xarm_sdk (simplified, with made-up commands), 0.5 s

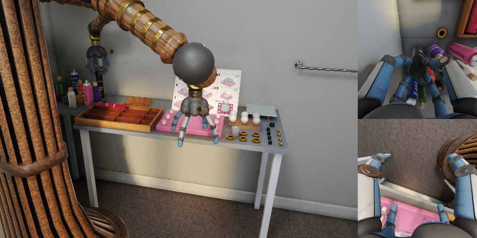R 409 -458 96, 0 0 -100, 0 100 0, 195, tips 0 -110 179, 109 0 179, 0 109 179, -109 0 179. L 697 464 183, 0 0 -100, -42 -91 0, 44, tips 0 30 180, 32 0 179, 0 -33 180, -33 -1 179. Base. Camera -559 -1001 653, 77 50 -40, 55 -84 2
right.set_servo_cartesian([409.3, -458.0, 95.6, 179.9, -0.1, -180.0])
right.set_gripper_position(850)
right.move_thumb(0.0, -109.6, 178.9)
right.move_index(109.4, 0.0, 179.0)
right.move_middle(0.0, 109.4, 179.0)
right.move_ring(-109.4, 0.0, 179.0)
left.set_servo_cartesian([697.2, 463.5, 182.8, -179.8, -0.2, -24.6])
left.set_gripper_position(191)
left.move_thumb(0.0, 30.1, 179.6)
left.move_index(31.8, -0.2, 178.6)
left.move_middle(0.2, -33.3, 179.5)
left.move_ring(-33.0, -0.5, 179.0)
base.move(0.0, 0.0, 0.0)

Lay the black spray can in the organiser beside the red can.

right.set_servo_cartesian([409.4, -458.0, 95.5, 180.0, -0.1, -180.0])
left.set_servo_cartesian([697.4, 463.7, 182.2, -179.8, -0.2, -24.6])
left.set_gripper_position(109)
left.move_thumb(0.0, 10.8, 168.5)
left.move_index(3.3, 0.1, 163.9)
left.move_middle(-0.2, -4.3, 164.2)
left.move_ring(-5.9, 0.3, 164.9)
base.move(0.2, 0.1, 0.0)
